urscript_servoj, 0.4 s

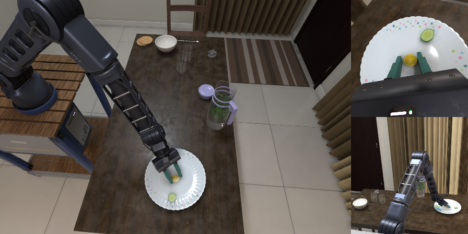R joints 15 49 -4 107 55 -25 154, 886 -407 23, 44 -54 -71, -77 -64 1, 39. Camera 906 -656 878, -4 55 -83, 100 8 0
servoj([0.2556, 0.8555, -0.0678, 1.8736, 0.9667, -0.4389, 2.6889])
rq_move(164)

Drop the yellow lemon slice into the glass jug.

servoj([0.2550, 0.8541, -0.0686, 1.8739, 0.9683, -0.4379, 2.6875])
rq_move(174)
